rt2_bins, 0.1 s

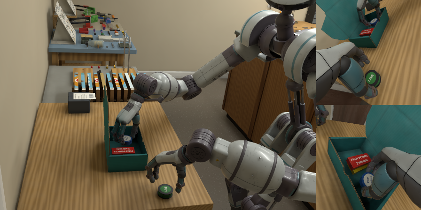R 725 -34 858, -1 0 -100, 83 55 -1, 48, tips 21 23 153, 30 90 155, 5 92 155. L 624 274 851, 0 0 -100, -68 73 0, 82, tips 21 -7 153, 30 -109 155, 6 -109 155. Base. Camera 949 1169 1610, -25 -87 -43, -97 24 9

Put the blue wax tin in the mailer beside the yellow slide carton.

0 127 128 122 128 128 128 185 128 128 128 128 128 128 128 128 128 128 128 128 128 128 128 79 128 128 128 128 128 128 128 128 128 128 128 128
